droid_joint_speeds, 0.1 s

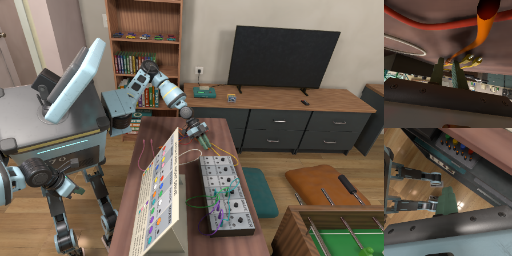R joints 139 30 -102 137 -78 45 -5, 286 10 60, -17 50 -85, 95 31 -1, 0. L joints 95 140 -100 123 130 -8 139, 249 640 15, 75 18 -64, -23 97 0, 18. Torso joints 344. Base. Camera 1005 -9 781, -68 48 -55, 54 84 7

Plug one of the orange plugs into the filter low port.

[0.00, 0.00, 0.00, 0.00, 0.00, 0.00, 0.00, 1.00, 0.00, 0.00, 0.00, 0.00, 0.00, 0.00, 0.00, 1.00, 0.000, 0.000, 0.000, 0.00]
